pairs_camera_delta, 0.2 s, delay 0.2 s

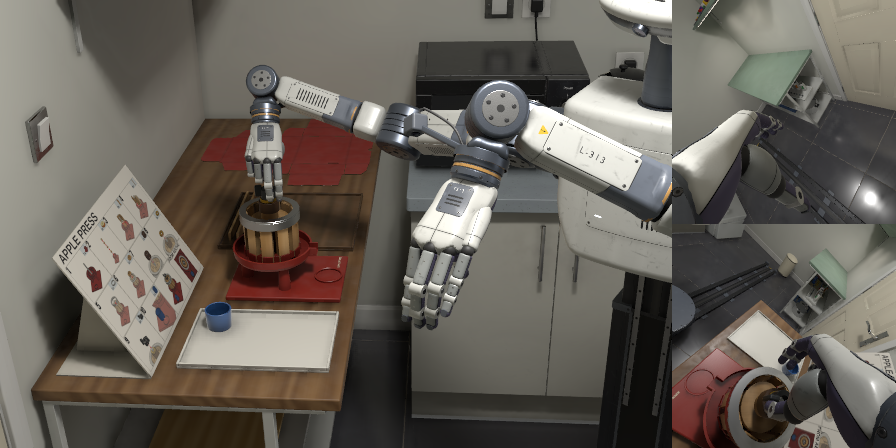R -128 -76 1942, 4 89 46, 0 46 -89, 55, tips 16 11 125, 24 81 125, 6 81 125, -10 40 66, -22 39 59. L 123 81 1100, 4 89 46, 59 -39 71, 96, tips 15 12 123, 21 -106 124, 4 -106 125, -13 -107 122, -28 -104 102. Base. Camera 1059, -4 -89 -46

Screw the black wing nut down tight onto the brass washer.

R: position x=-2 y=+1 z=+2 rotation rx=-0.1 ry=-1.8 rz=-0.9 grip=-11 thumb thumb_x=+0 thumb_y=+12 thumb_z=-2 index index_x=-1 index_y=-6 index_z=+0 middle middle_x=+0 middle_y=-6 middle_z=-1 ring ring_x=+0 ring_y=+0 ring_z=+0 little little_x=+1 little_y=+1 little_z=-1 | L: position x=+0 y=+0 z=+0 | base forward=+0 left=+0 turn_left=+0.0
